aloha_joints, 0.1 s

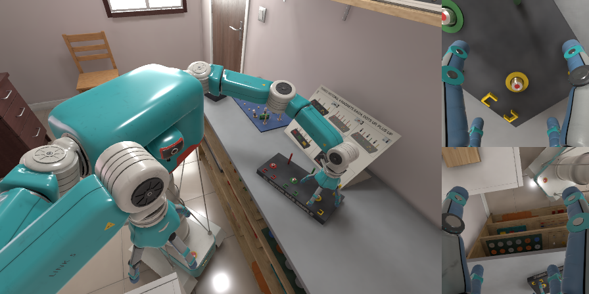R joints 81 69 -43 124 113 -109 -12, 339 -247 324, 0 0 -100, 0 100 0, 126, tips 0 -73 123, 72 0 123, 0 72 123, -72 0 123. L joints 81 37 -86 49 -82 75 104, 608 265 66, 0 0 -100, 23 97 0, 126, tips 0 72 123, 71 0 124, 0 -72 123, -72 0 124. Torso joints 427. Base. Camera 516 -326 745, -37 61 -70, 85 53 2
[1.412, 0.648, -1.506, 0.860, -1.436, 1.313, 1.815, 1.00, 0.000, 0.072, 0.123, 0.071, 0.000, 0.124, 0.000, -0.072, 0.123, -0.072, 0.000, 0.124, 1.422, 1.213, -0.745, 2.168, 1.979, -1.898, -0.211, 1.00, 0.000, -0.073, 0.123, 0.072, 0.000, 0.123, 0.000, 0.072, 0.123, -0.072, 0.000, 0.123, 0.427, 0.000, 0.000, 0.000]

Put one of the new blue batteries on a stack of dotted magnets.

[1.437, 0.743, -1.503, 0.998, -1.434, 1.334, 1.866, 0.87, 0.000, 0.059, 0.123, 0.062, 0.000, 0.123, 0.000, -0.061, 0.123, -0.062, 0.000, 0.123, 1.422, 1.213, -0.745, 2.168, 1.979, -1.898, -0.210, 1.00, 0.000, -0.073, 0.123, 0.072, 0.000, 0.123, 0.000, 0.072, 0.123, -0.072, 0.000, 0.123, 0.427, 0.000, 0.000, 0.000]
